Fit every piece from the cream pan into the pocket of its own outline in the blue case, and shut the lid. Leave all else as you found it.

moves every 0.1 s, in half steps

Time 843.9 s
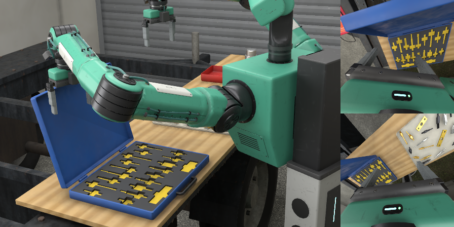C522 R485619727499600500577500564110e576578742 L419641614500600499577500564110e465603535

R503498499 L503498499
R504496500 L503496499
R504490500e496494500 L503488499e496492502
R504480500e496482500 L504478500e497482501
R504470498e496474500 L506470499e499472502
R504464498e496468500 L506464499e499466502
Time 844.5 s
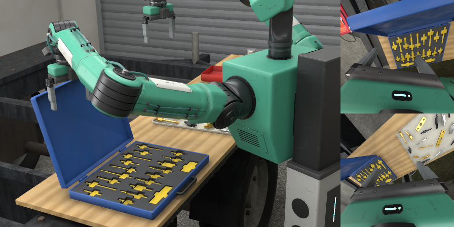C522 R485615727499600500577500564110e576574742 L419637614500600499577500564110e465600535

R504456500e495462497 L503456499e498460503
R504448500e493460496 L503448499e497456505
R503448499e493460496 L503448499e498456503
R503452499e495460497 L504450500e498454503
R504456500e496462500 L506456499e498458503
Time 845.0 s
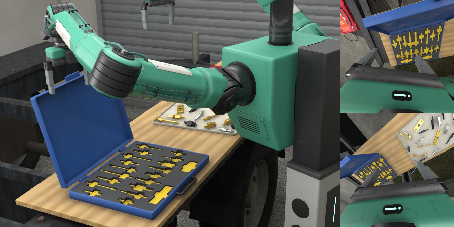C522 R485602727500600500577500564110e576563742 L419624614500600499577500564110e465587535

R504458500e496462500 L503456499e498460503
R503462499e496462500 L503460499e496462502
R503460499e496460500 L503460499e497460501
R504456498e496460500 L504456498e499458502
R506454499e495460497 L506454499e498456503
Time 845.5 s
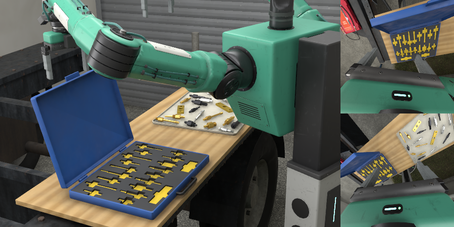C522 R485591727500600500577500564110e576551742 L419613614500600499577500564110e465576535

R504458500e495462497 L504456500e498460503
R504458500e494464498 L504456500e496462502
R503458499e496464500 L503458499e496460502
R503458499e496462500 L503458499e498460503
R504458500e494462498 L504458498e498460503
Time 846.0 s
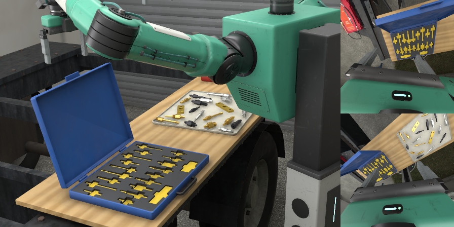C522 R485579727500600500577500564110e576540742 L419601614500600499577500564110e465564535

R506456499e495460497 L506456499e498458503
R506458499e494462498 L506456499e498460503
R504458500e494462498 L504458500e496460502
R504458500e494462498 L503458499e496460502
R503458499e494462498 L503458499e498460503
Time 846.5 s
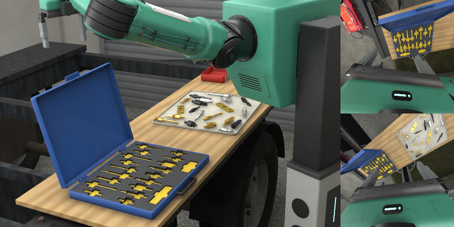C522 R485567728500600500577500564110e576528742 L419589614500600499577500564110e465553535

R504458498e494462498 L503456499e498460503
R506458499e496462500 L506458499e496460502
R504460500e496462500 L506460499e496460502
R504462500e494462501 L504462500e496460502
R506470499e494466501 L504468500e496466502
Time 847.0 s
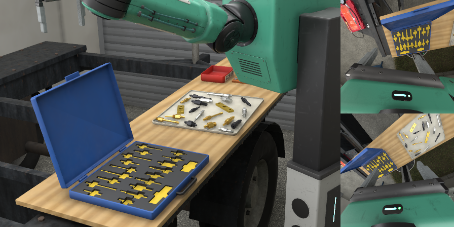C522 R485556727499600500577500564110e576517742 L419578614500600499577500564110e465542535

R506480499e496478500 L503478499e496478502
R503488499e494492498 L504488498e496490502
hold
hold
R506498499
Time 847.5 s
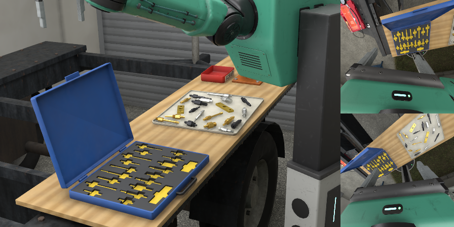C522 R485554727500600500577500564110e576513742 L419576614500600499577500564110e465539534

hold
hold
B500501503
B501503511
B502507522
B502511534
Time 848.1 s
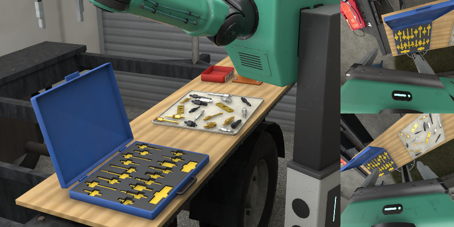C522 R481554724499600500575501567110e571513741 L419575608500600499575500566110e467539529

B502515545
B503517554
B503519561
B503522568
B503524573
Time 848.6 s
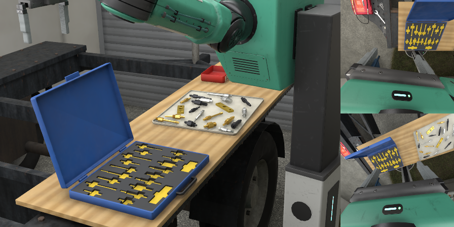C522 R454554692500600500559500581110e539513729 L418576566501600500559500581110e482539500

B504524576
B504524576
B503524575
B503523572
B503520566
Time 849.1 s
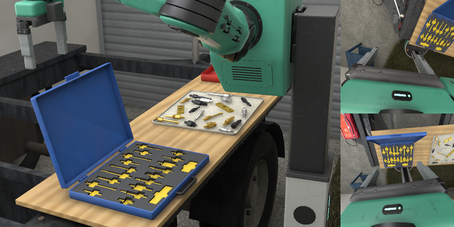C522 R430554642500600500533500594110e501513703 L432576511501600500533500594110e512539467

B503518560
B503516552
B502513540
B502510531
B501506519
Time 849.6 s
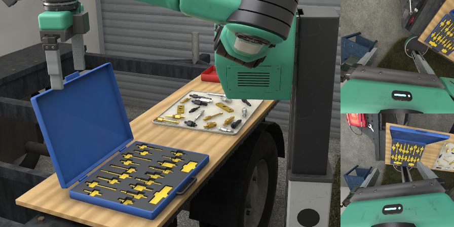C522 R423554611500600500516500599110e482513682 L448576482501600500517500599110e536539451

hold
hold
hold
hold
hold
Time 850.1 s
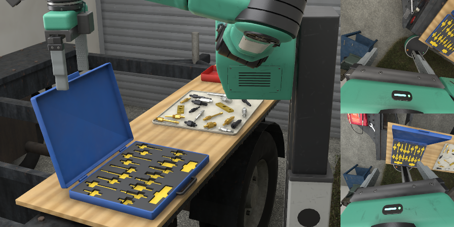C522 R423554608500600499514501599110e481513680 L451575480501600500514500599110e537538450

hold
hold
hold
hold
R510508514500502500460
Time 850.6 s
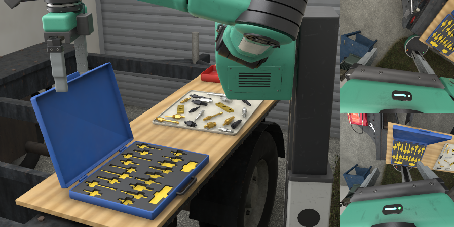C522 R423554607500600500514500599110e481513680 L451576479501600500514500599110e537539450

R519520522500502500460 L503498502
R526532533500502500460
R531542544500504500460
R539554554500506500465
R545562563500508500500e517510573
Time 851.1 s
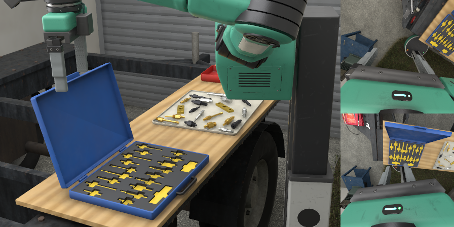C522 R430564616500600500518500598034e483515693 L450576479501600500514500599110e537539450

R549566568500508500500e521512575
R551568569498508499500e523518575
R551570569498508499500
R549568568500508500500
R549568568501508498500
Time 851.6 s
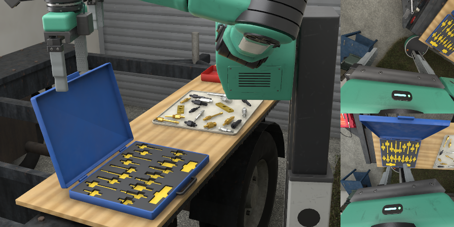C522 R441582633499600499525501597034e490520715 L451576479501600500514500599110e537539450

R549570568501508498500e526524562
R549570568500508500500e530524560
R549568568500508500500e533530559
R551568569500508500500e534534558
R549568568500508500500e535536556
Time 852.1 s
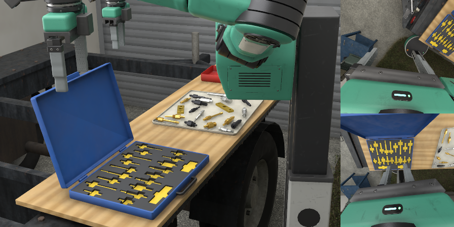C522 R455604653499600500533501594034e500528733 L451576479501600500514500599110e537539450

R548570569500508500500e538538555
R549570568500506500500
R551570569500508500500
R551568569501508498500
R549568568501508498500e551568557
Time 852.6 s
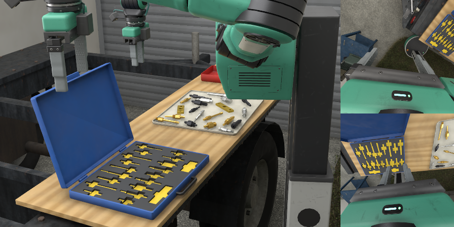C522 R467622670499600499539501592034e512540749 L450576479501600500514500599110e537539450

R549570568500508500500e558580554
R548570566500508500500e568584553
R549570568500506500500e577588547
R549568568502506501500e584578540
R548568566502508501500e586570529
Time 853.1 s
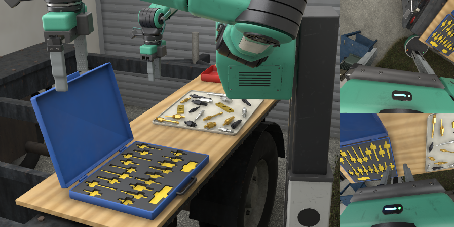C522 R481644691500600500546501589034e533563763 L451576479501600500514500599110e537539450

R550570566500508500500e590560523
R549568565500508500500e587544516
R548570566500508500500e583534511
R548570566500508500500e582528503
R548568566502508501500
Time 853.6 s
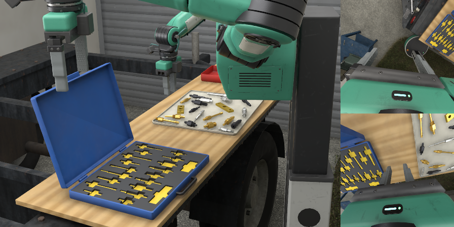C522 R494664709500600499553501585034e558575768 L451576479501600500514500599110e537539450

R549570565502508501500
R548568562500508500500
R547568564500508500500
R543560559500508500500
R536552552500506500500e520496499
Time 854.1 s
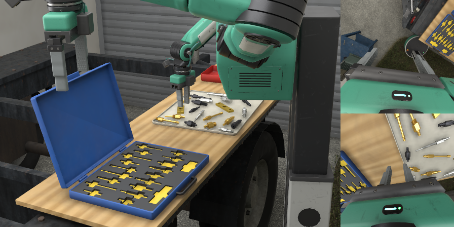C522 R505682725500600500559500581034e574578766 L451576479501600500514500599110e537539450

R531544541500504500500e509494501
R524536532502504501500e504498500
R518526524
R512516515500502500500
R507508507
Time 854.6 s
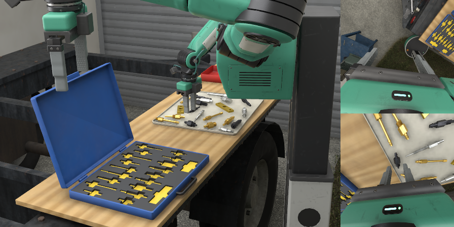C522 R512692735500600500562500579034e575577766 L451576479501600500514500599110e537539450

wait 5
R503498499
hold
R503498499
hold
R501498498
hold
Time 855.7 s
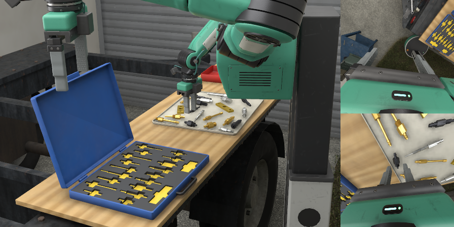C522 R512693735500600500562500578034e575577766 L451576479501600500514500599110e537539450

hold
hold
hold
R502514501
R502530501
R502540501
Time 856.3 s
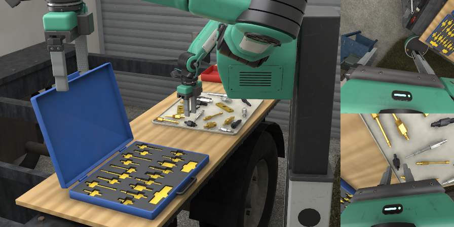C522 R512697735500600500562500578034e572577767 L451576479501600500514500599110e537539450

R502542501
R500536500e468514501
R503528499e478514500
R504520500e485512497
R503512499
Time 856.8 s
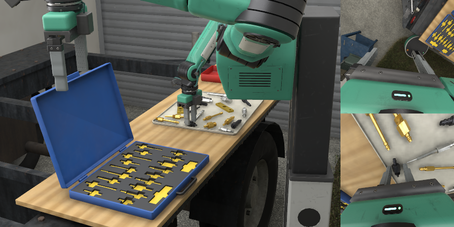C522 R512705735500600500562500578034e565581767 L451575479501600500514500599110e537539450

R504508500
R502502504
R504498505
R506498506
hold
